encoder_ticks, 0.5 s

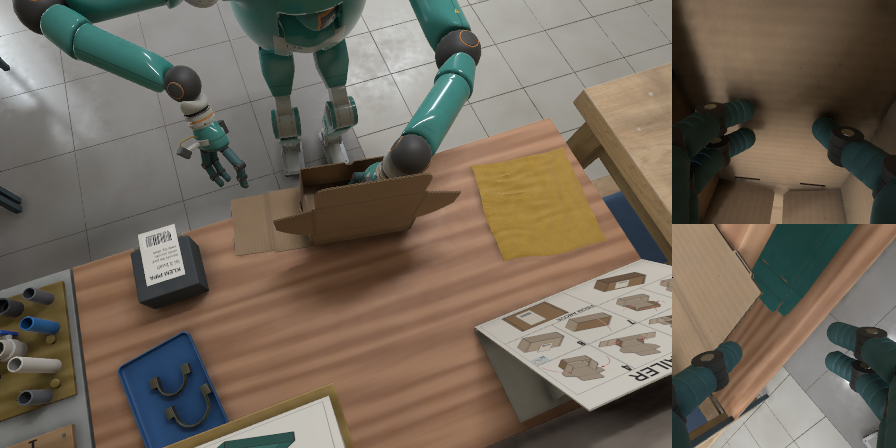R joints 91 101 -64 136 -118 52 27, 510 -263 790, 56 17 -81, -54 -67 -51, 59, tips 0 -39 146, 12 38 147, -12 37 147. L joints 114 36 -59 56 -85 89 42, 639 11 802, -8 -33 -94, 100 -5 -7, 40, tips 0 29 145, 12 -28 146, -12 -28 147. Torso joints 301. Base. Camera 990 -130 1646, -35 9 -93, 22 98 1
3080,3201,1315,3593,706,2637,2354,59,0,-39,146,12,38,147,-12,37,147,3342,2455,1377,2681,1082,3060,2526,40,0,29,145,12,-28,146,-12,-28,147,301,0,0,2048

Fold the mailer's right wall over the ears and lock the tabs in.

2990,3173,1274,3586,454,2583,2274,65,0,-41,146,12,41,146,-12,41,147,3332,2447,1373,2670,1080,3054,2516,46,0,34,147,12,-30,148,-12,-28,147,301,0,0,2048
